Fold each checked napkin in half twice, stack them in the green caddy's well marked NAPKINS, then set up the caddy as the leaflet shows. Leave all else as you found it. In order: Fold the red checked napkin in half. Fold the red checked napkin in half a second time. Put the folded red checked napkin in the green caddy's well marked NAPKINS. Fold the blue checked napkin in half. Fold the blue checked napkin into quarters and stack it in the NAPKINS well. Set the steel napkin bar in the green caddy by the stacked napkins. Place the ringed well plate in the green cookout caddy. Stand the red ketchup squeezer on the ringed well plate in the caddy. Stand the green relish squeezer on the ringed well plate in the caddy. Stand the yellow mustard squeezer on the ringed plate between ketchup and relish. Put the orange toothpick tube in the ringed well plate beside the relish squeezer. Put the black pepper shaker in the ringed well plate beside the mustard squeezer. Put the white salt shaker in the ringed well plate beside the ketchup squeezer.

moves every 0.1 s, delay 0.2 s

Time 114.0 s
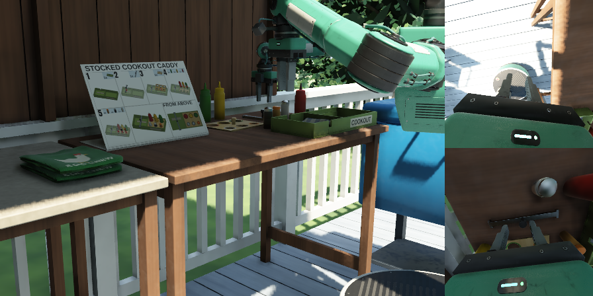C512 R545567786500600500573500431047e638506779 L539533569500600500460500592030e575511489

R497520490
R498522494
R500519498
R501515500
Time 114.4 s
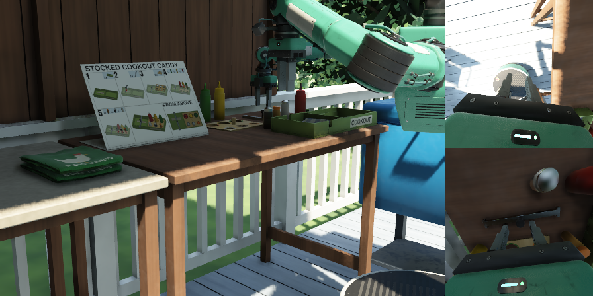C512 R544574782500600500573500431047e636509779 L539533569500600500460500592030e575511489

R501511500
R501506500
hold
hold
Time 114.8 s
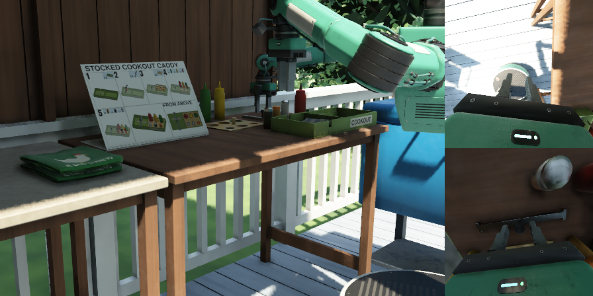C512 R544580782500600500573500431047e636512779 L539533569500600500460500592030e575511489

R501499499500500500492
hold
R501499500500500500492
hold
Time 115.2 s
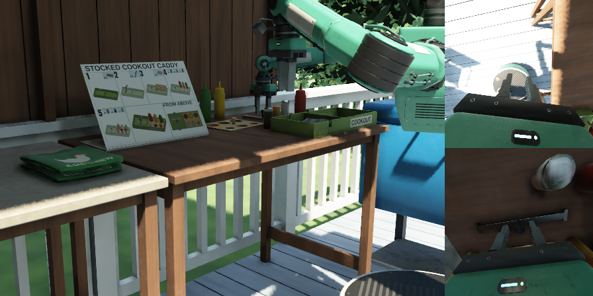C512 R544580782500600500573500431039e636512779 L539533569500600500460500592030e575511489

R501499500500500500492
hold
R501499500500500500492
hold
